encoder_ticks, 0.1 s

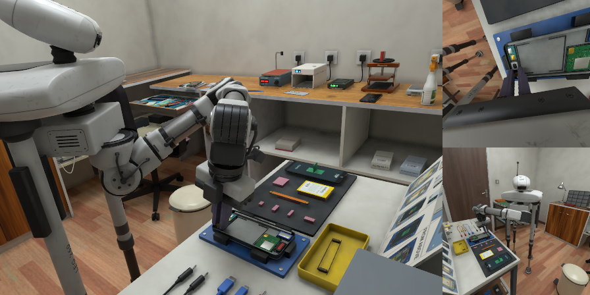R joints -29 115 74 115 51 100 34, 530 -204 37, -17 12 -98, 80 -56 -21, 9. Torso joints 380. Base. Camera 601 -732 419, -9 92 -38, 99 7 -9
1717,3353,2889,3354,2626,3185,2431,9,380,0,0,2048

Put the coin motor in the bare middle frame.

1717,3352,2890,3355,2626,3184,2430,8,380,0,0,2048
